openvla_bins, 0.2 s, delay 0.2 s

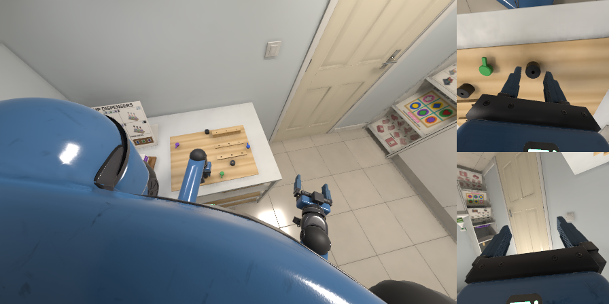R 331 125 608, 35 -60 72, -93 -32 18, 94. L -141 128 906, 0 48 88, -100 -5 2, 47. Base. Camera 908, 0 -48 -88

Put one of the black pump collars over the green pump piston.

128 128 128 128 128 128 255 127 133 136 128 128 128 126 128 128 128
